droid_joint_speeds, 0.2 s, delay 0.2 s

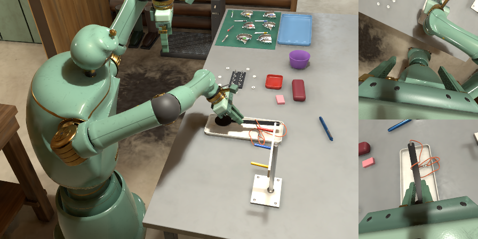R joints 128 -5 -116 79 -128 80 -106, 648 52 62, 64 -6 -77, -11 -99 -1, 16. L joints 162 24 -94 85 -96 144 -168, 399 104 375, 0 0 -100, 0 -100 0, 110. Torso joints 178. Camera 581 -1082 1051, -11 75 -65, 99 8 -8

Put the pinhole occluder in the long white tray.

[-0.01, -0.08, 0.00, -0.06, 0.00, 0.03, 0.03, 1.00, 0.00, 0.01, 0.00, 0.00, 0.00, 0.00, 0.00, 0.00, 0.000]
